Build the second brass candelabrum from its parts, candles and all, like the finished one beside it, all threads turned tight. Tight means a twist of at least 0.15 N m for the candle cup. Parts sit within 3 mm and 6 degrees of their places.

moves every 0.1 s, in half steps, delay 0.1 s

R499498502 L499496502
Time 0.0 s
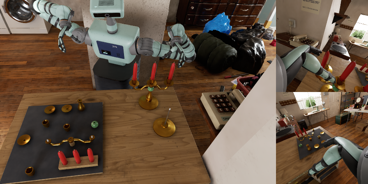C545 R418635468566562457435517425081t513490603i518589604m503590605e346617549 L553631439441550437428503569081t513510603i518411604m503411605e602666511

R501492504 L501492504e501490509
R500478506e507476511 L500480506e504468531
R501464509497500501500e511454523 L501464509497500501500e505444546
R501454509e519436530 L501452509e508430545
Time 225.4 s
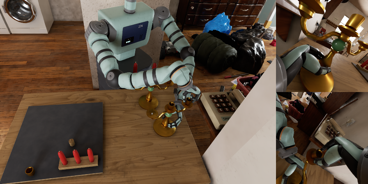C545 R573652390502600499600498498018t513517605i512558606m505538558e483636406 L551686383415526454452499588032t513485605i518441605m504440605e589650491

Rt485504500i514497500
Rt484508500i515493500
Rt490509500i509492500
Rt499510500i501491499
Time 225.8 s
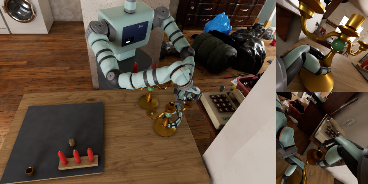C545 R573652390502600499600498498017t501518605i525558606m505538558e483636406 L551686383415526454452499588032t513485605i518441605m504440605e589649491

Rt506510500i495490498
Rt508510500i494490498
Rt508505500i495493498
Rt508504500i495493498
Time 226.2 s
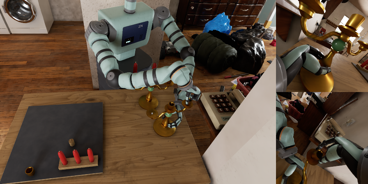C545 R573652390502600499600498498005t499527605i526551606m505538558e483636406 L551686383415526454452499588032t513485605i518441605m504440605e589649491

Rt509504499i494494497
Rt510504499i493494498
Rt511505498i493495497
Rt511505498i492494497
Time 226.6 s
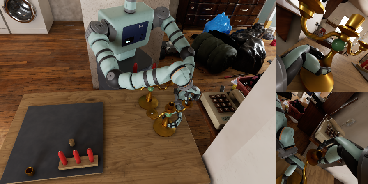C545 R573652390502600499600498498009t502524605i523552606m505538558e483636406 L551686383415526454452499588032t513485605i518441605m504440605e589649491

Rt511507498i493493498
Rt510508498i495493498
Rt509509498
Rt506498500i498503500
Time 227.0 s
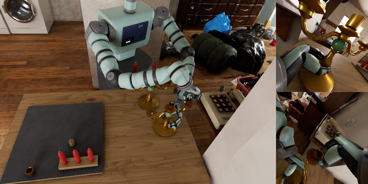C545 R573652390502600499600498498013t509520605i514555606m505538558e483636406 L551686383415526454452499588032t513485605i518441605m504440605e589650491

Rt505496500i498506500
Rt503496500i499506500
Rt496498500i505504500
Rt488502500i512499500
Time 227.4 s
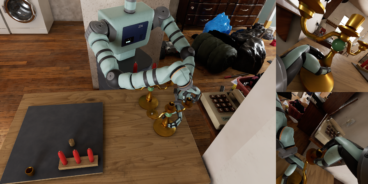C545 R573652390502600499600498498020t513516605i512559606m505538558e483636406 L551686383415526454452499588032t513485605i518441605m504440605e589650491

Rt484506500i516494500
Rt487508500i511492500
Rt495509500i504491500
Rt503511500i497490499
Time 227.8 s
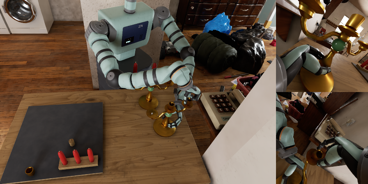C545 R573652390502600499600498498015t498520605i527556606m505538558e483636406 L551686383415526454452499588032t513485605i518441605m504440605e589649491

Rt508511500i495490498
Rt508506500i495492498
Rt508505500i495493498
Rt508503499i494494497
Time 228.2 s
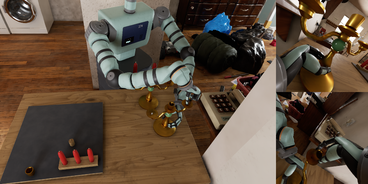C545 R573652390502600499600498498005t500527605i527551606m505538558e483636406 L551686383415526454452499588032t513485605i518441605m504440605e589649491

Rt509503499i493494497
Rt511503499i493495497
Rt512503499i493494498
Rt513504499i493494498
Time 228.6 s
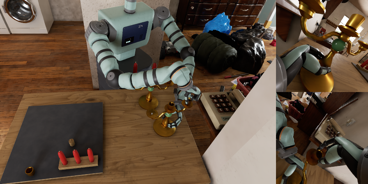C545 R573652390502600499600498498007t502525604i522553606m505538558e483636406 L551686383415526454452499588032t513485605i518441605m504440605e589650491

Rt513505499i494494498
hold
Rt506504499i498496499
Rt505498500i498503500 Lt499479495m500506499
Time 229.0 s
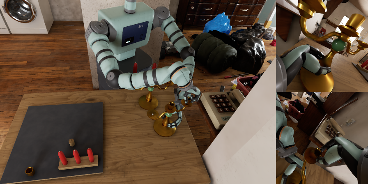C545 R573652389502600499600498498007t509525604i514551605m505538558e483636406 L551686383415526454452499588032t514485605i518442605m504441605e590650491

Rt505492500i498509501
Rt505491501i498510501
Ri499508501
Rt502497500
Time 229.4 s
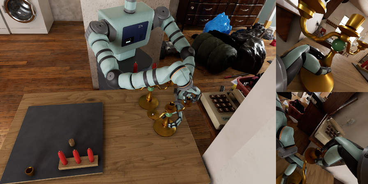C545 R573652390502600499600498498016t512519604i512557605m505538558e483636406 L551686383415526453452499588032t513485605i518442605m504441605e590650491

Rt500499500i501501500
Rt499499500
Rt500501500m500500501
Rt499501500i500502500m500499503
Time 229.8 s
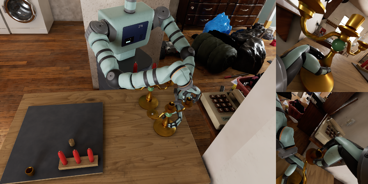C545 R573652390502600499600498498021t514516605i513560606m505538558e483636406 L551686383415526454452499588032t513485605i518442605m504440606e589650491

hold
Rm500500502
Rt500499500i500502500m500500501
R497484503t500495500i500505500m500500501
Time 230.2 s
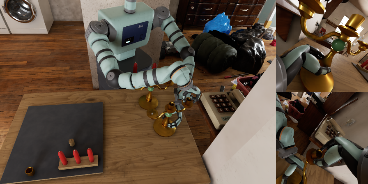C545 R573652390502600499600498498021t513516605i513562606m505537561e483636406 L551686383415526454452499588032t513485605i518441605m504440606e589649491

R499470504m500499502
R499468502m500499501
R499474502
R499484502
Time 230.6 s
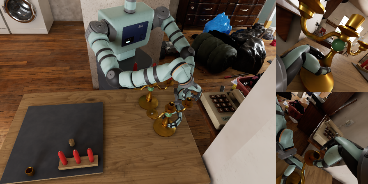C545 R573648390502600499600498498027t513512605i513567606m505537562e484634405 L551686383415526454452499588032t513485605i518441605m504440606e589649491

hold
hold
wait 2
R497496503
hold
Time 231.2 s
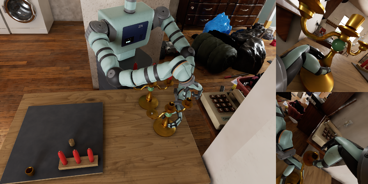C545 R573646390502600499600498498028t513511605i513567606m505536562e484632405 L551686383415526454452499588032t513485605i518441605m504440606e589649491

R497498501
Lt501479495m501508497
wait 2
Rt500499500i500502500m500500501
Rt500494501i501507501m499501510
Rt500487500i503514500m499508526
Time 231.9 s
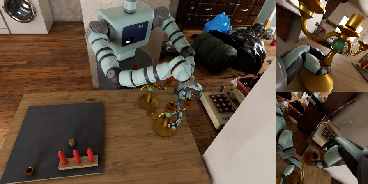C545 R572646390502600499600498498028t513511605i513567606m505536562e484633405 L551686383415526454452499588032t513485605i518441605m504440605e589649491

Rt500482499i504518499m498532540
Rt500483498i502513498m499550533
Ri502509498m499546518
Ri502504499m500524503
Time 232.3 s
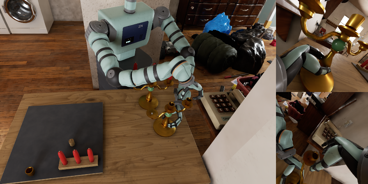C545 R572646390502600499600498498066t513495604i516585605m504561602e484633405 L551686383415526454452499588032t513485605i518441605m504440605e589649491

Rm500511499
hold
R499500504t500505501i500492501m500495500
R498508506t500511501i500488501m500488500
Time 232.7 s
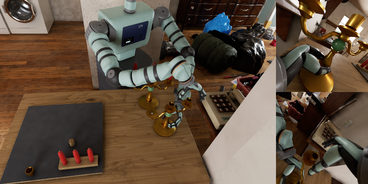C545 R572646390502600499600498498081t513490603i518589604m504588605e484633405 L551686383415526454452499588032t513485605i518441605m504440605e589649491

R497516508t500514501i500488500m500488500
R497518508501498503500t500513500i500489500m500488500
R498516506t500512500i500488500m500488500
R498514506t500512500i500489500m500488500
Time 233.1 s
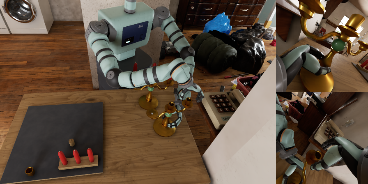C545 R572650391501600500600499499060t513503605i518575605m504576605e484635406 L551686383415526454452499588032t513485605i518441605m504440605e589649491

R498510506t500505500i500497500m500499500
Rt500501500i500499500m500499500
Rt500499500i500499500m500499500
Rt500503500i500496500m500496500 Lt502479495i499511497m500507498
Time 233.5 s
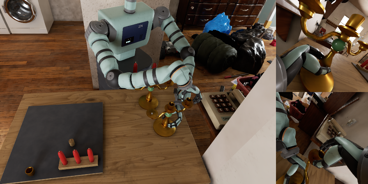C545 R572653391500600500600500499044t513511605i518567605m504568605e483636406 L551686383415526454452499588032t513485605i518441605m504440605e589649491

Rt500502500i500498500m500498500
Rt500502500i500499500
Rt500502500i500498500m500498500 Lt501485497i499508499m500505499
Rt500505500i500495500m500495500
Ri500495500 Lm500505498
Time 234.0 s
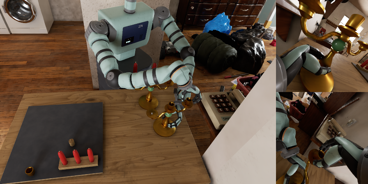C545 R572653391500600500600500499038t513513605i518564605m504564605e483636406 L551686383415526454452499588032t513485605i517441605m504440606e589649491

Rt500505500i500495500m500495500 Li499508498m500506498
Rt500505500i500495500m500495500
Ri500495500m500495500
Rt500504500i500495500m500495500
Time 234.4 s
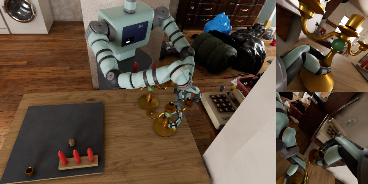C545 R572653391500600500600500499026t513519605i518557605m504558605e483636406 L551686383415526454452500588032t513485605i517441606m504440606e589649491

Rt499500500i500499500m500497500
Rt500512497i500493498m500497498
Rt502523493i499486495m500493497
Rt503530488i499481493m500491496
hold
Rt503529489i499481493m500489496 Lt500484497i500509498
Rt503528489 Lt501482496i500510498m500507498
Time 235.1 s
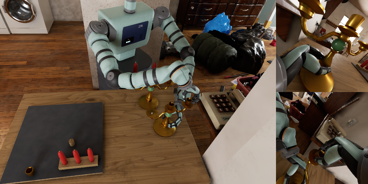C545 R572653391500600500600500499021t513522604i517555605m503556605e483636406 L551686383415526454452500588032t513485605i517441606m504440606e589649491

Lt501480495i500512497
Lt500485497i500508498m500506498
hold
R497498501500508500500
R497498501500522500500
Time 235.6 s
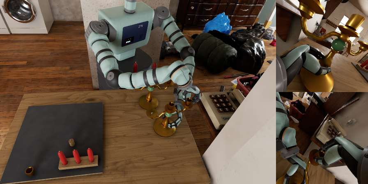C545 R572653391500600500600500499021t513522604i516555605m503556605e483636406 L551686383415526454452499588032t513485605i518441606m504440606e589649491

R499496504500532500500
R499496504500534500500
R497498501500534500500
R497498501500534500500
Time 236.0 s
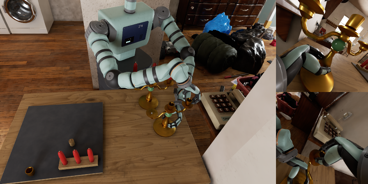C545 R572653391500600500598500479021t510522604i516555605m503557605e482636405 L551686383415526454452499588032t513485605i518441605m504440606e589649491

R497496501500534500500e509502505
R497496501500534500500
R497498501500536500500 Lt500484497i499509498
R496498501499536502500 Lt500482496i499511497m501507497
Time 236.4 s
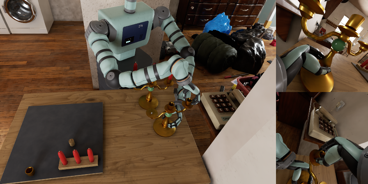C545 R572653391501600500589499455021t508523604i516554605m503557606e483637406 L551686383415526454452499588032t513485605i518441605m504440606e589649491

R496496501499534502500t510528489m501487495 Lt501480495i499512497m501508497
R496496501500534500500
R496496501500528500500
hold
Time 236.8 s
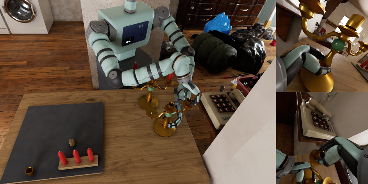C545 R573653391501600500575500434020t507523604i517554605m503558606e485636407 L551686383415526454452499588032t513485604i518441605m504440605e589649491

Rt512528489
hold
Rt513528489
R497496501500500500500
Rt514528489
hold
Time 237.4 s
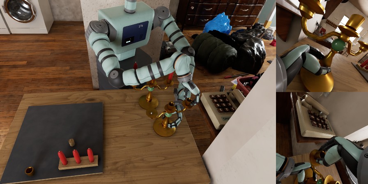C545 R573653391501600500572499431020t507523604i517554605m503558606e486635407 L551686383415526454452499588032t513485604i518441605m504440605e589649491

hold
R499496502500500500500
Rt514529488
R497496503
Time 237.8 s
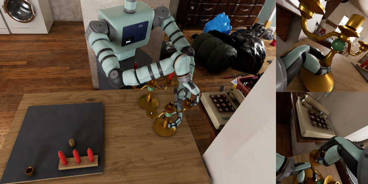C545 R573653391501600500572499431021t508523604i517554605m503557606e486635407 L551686383415526454452499588032t513485604i518441605m504440605e589649491

hold
R499496502500500500500
Rt502521491m501486494
Rt493510496i501487495m501492498
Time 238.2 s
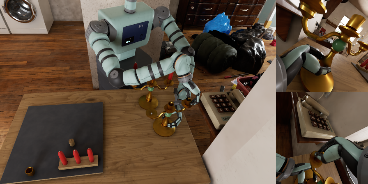C545 R573652392501600500573499431000t523540598i516546603m503552604e486635407 L551686383415526454452499588032t514485604i518442605m504441605e589649491

Rm501494498
Rt494506498m500494499
Rt493499500i499496498m500499499
Rt491483505i500510502m500509501
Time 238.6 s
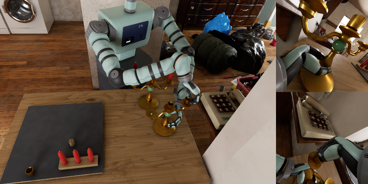C545 R573653391501600500573499431000t524543598i518544603m504548604e486635407 L551686383415526454452499588032t514486605i518442605m504441605e589649491

Rt492471506i500521503m500516502
Rt491466506i500522503m500515502
Rt489465505i500515501m500511501 Lt499478495i500509498m499505499
Rt485468503
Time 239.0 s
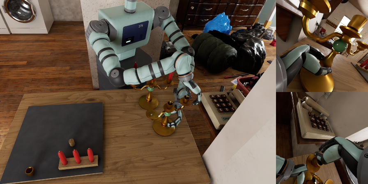C545 R574652392501600500573499431021t524529601i517564606m504563605e486635407 L550686383415526454452500588032t514487605i517444605m504443604e589650491

Rt482470501
Rt482472500
R487508494t480475499i500499500
Rt478480498 Lt497476495i499505499m501501500
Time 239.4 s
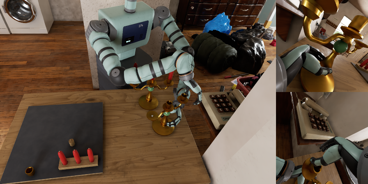C545 R574651392501600501572500431042t524512604i517567606m504566605e487634407 L550686384415526454452500588032t515489605i518445605m503445604e589650491

Rt477483497
Rt476485496
Rt474488495
Rt475489495 Lt496475494
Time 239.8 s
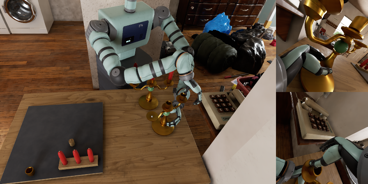C545 R574651393501600501571500430047t521506605i517566606m504566605e487634408 L550685384415526454452499588032t515489605i517445605m504444605e589650491

Rt475491495
Rt475493495
Rt475495495 Lt495475494
Rt476496495
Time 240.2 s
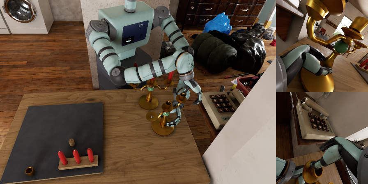C545 R574651393501600501571501430048t517506605i517566606m504566605e488634408 L550685383415525454452499588032t515489605i517445605m504444605e588650491

Rt478497495 Li500506498
Rt479498494
hold
Rt483493496
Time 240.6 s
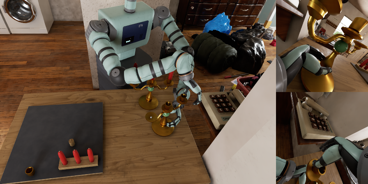C545 R574651393501600501571500430041t514512603i517566606m504566605e487634408 L550685383415525454452499588032t515487605i518443605m504442605e588650490

Rt483493497 Lt494477494i500509497
Rt486491498
hold
Rt487490498
Rt487491498
Rt488490499
Rt489491499
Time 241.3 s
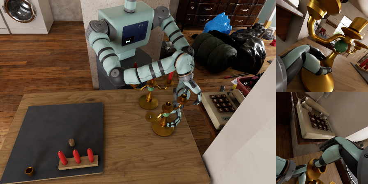C545 R574652392501600501572500430040t516513602i517566606m504566605e487635407 L550685383415526454452499588032t515487605i519443605m504442605e589649490

Rt489490499
Rt490490499 Lt493478494i499508498m500504498
Rt490490499
hold
Rt489490499
hold
Rt489491499
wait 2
Rt489491499
hold
Rt488491499
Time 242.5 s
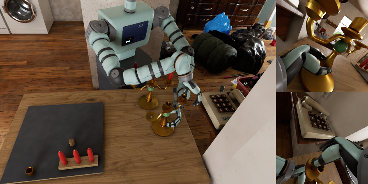C545 R574652392501600500572499431041t520512602i517566606m504566605e487635407 L550685383415526454452499588032t514487605i518443605m504442605e589649491

hold
Rt488492499
Rt486493499
Rt488493499
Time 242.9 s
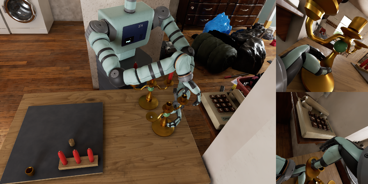C545 R574652392501600500572499431043t520511601i517566606m504566605e486635407 L550685383415526454452499588032t514487605i518443605m504442605e589649491

Rt490493500 Lt493478494m500504499
Rt489493500
hold
Rt488494499
Rt487494499
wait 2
Rt486494500
hold
Rt486494499
Rt486494499
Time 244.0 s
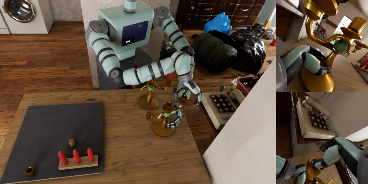C545 R574652392501600500572499431042t518512602i517566606m504566605e486635407 L550685383415526454452499588032t514486604i518443605m504441605e589649490

Rt486494499
R494500500499494502500t486494499
R495500502499488504500
R499498504499484502500t486494499
R501498504500482500500
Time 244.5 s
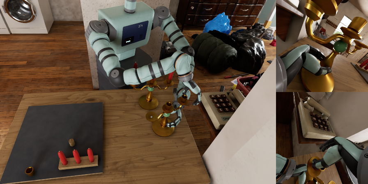C545 R574652393500600500574500433041t517513602i517566606m504566605e487635407 L550685383415526454452499588032t514486604i518443605m504441605e589649490

R504496508500482500500t493499500 Lt494480495i500511497m500507498
R507494511499482502500t498502500
R509488510499482502500t501503501
R509480510500482500500t504504501
